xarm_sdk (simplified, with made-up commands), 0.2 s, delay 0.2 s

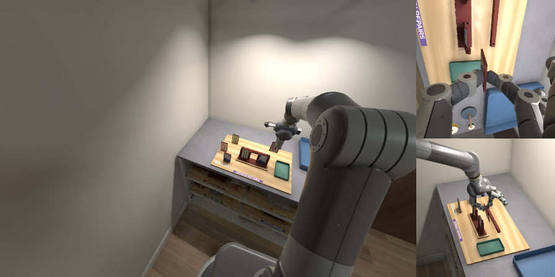R 695 -7 232, 28 -3 -96, 95 -11 28, 0, tips 0 -13 175, 30 100 175, 0 8 178, -30 95 176. Camera 19 183 782, 70 24 -67, 32 -95 0
arm.set_servo_cartesian([694.6, -6.7, 232.1, 163.7, -0.1, 83.6])
arm.set_gripper_position(0)
arm.move_thumb(0.0, -13.4, 175.3)
arm.move_index(30.3, 99.9, 174.5)
arm.move_middle(0.0, 8.4, 178.1)
arm.move_ring(-30.3, 95.2, 175.9)

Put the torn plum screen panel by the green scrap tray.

arm.set_servo_cartesian([693.8, -82.7, 165.8, 152.9, -0.1, 83.7])
arm.move_thumb(0.0, -5.0, 171.3)
arm.move_index(30.3, 96.7, 175.7)
arm.move_middle(0.0, -5.7, 171.0)
arm.move_ring(-30.3, 95.0, 176.0)
